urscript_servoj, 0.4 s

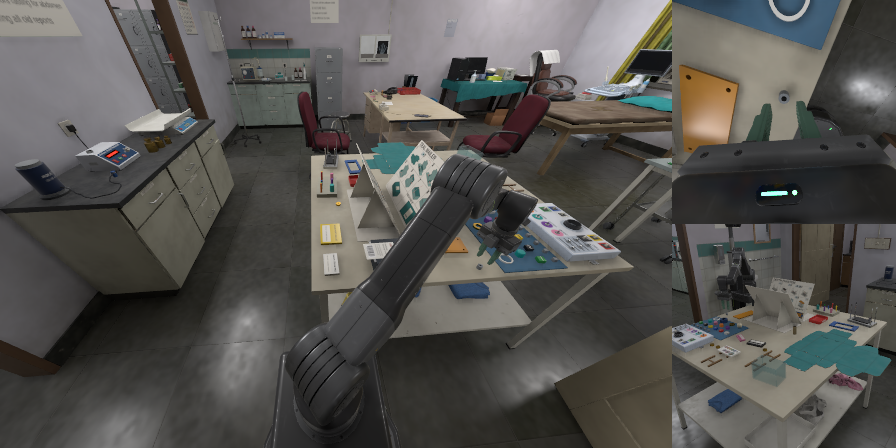R joints 53 62 48 0 71 15, 417 -583 62, 0 0 -100, -93 -37 0, 32. Torso joints 443. Base. Head -4 40. Camera -84 -9 674, 76 -5 -64, -7 -100 0
servoj([0.9253, 1.0740, 0.8309, -0.0025, 1.2341, 0.2683])
rq_move(180)
set_torso([0.443])
set_base([0.000, 0.000, 0.0000])
set_head([-0.0698, 0.6997])

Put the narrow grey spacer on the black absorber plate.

servoj([0.9261, 1.1238, 0.8382, -0.0025, 1.1775, 0.2677])
set_base([0.000, 0.000, 0.0002])
set_head([-0.0677, 0.6994])
